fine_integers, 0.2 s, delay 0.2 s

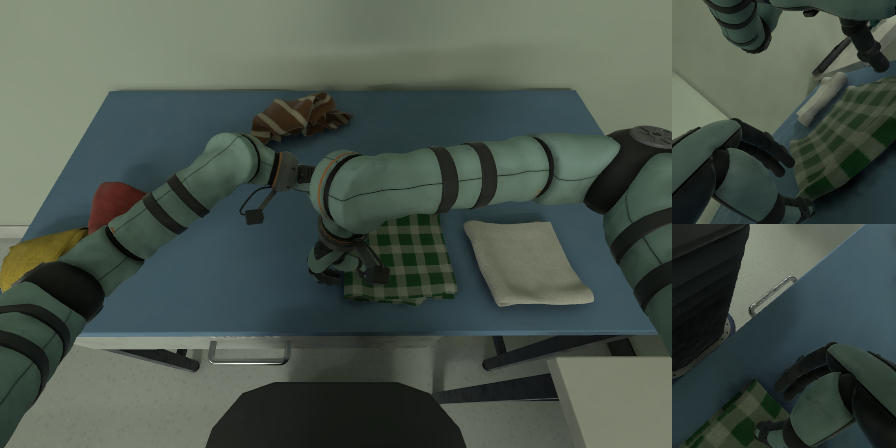R 347 -20 841, -1 -49 -87, 0 87 -49, 32, tips 13 17 104, 17 62 105, 3 62 105. L 479 -19 842, 0 -48 -88, 0 88 -48, 33, tips 13 -16 105, 18 -61 106, 3 -62 105. Base. Head 0 48. Camera 166 0 1298, 52 0 -86, 0 -100 0
34660,-1953,84129,19,-30309,7895,3219,1277,1713,10449,1743,6183,10513,330,6201,10522,47930,-1900,84189,-4,30426,-7814,3254,1259,-1646,10481,1788,-6128,10574,328,-6192,10517,0,0,0,-4,8389

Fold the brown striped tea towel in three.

34686,-486,85856,-13,-30499,7318,3202,1267,1688,10454,1734,6241,10524,343,6219,10511,47931,-437,85854,-27,30558,-7332,3246,1227,-1580,10468,1785,-6121,10576,325,-6200,10513,1,1,0,-11,8388
